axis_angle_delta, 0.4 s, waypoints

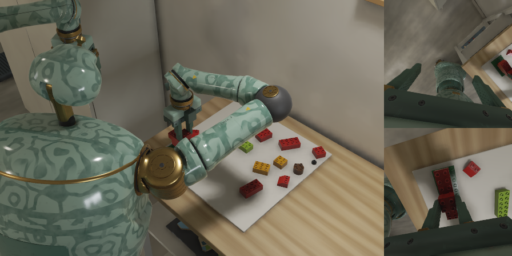R 447 -191 861, 0 0 -100, 83 -55 0, 30. L 467 134 1037, 0 0 -100, 0 -100 0, 110. Base. Camera -535 -511 1822, 71 21 -67, 25 -97 -4

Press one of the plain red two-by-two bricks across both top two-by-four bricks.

right position: 0.0 0.1 -0.6; gripper: 0.1
left position: 0.0 0.0 -0.1
base: 0.0 0.0 0.0
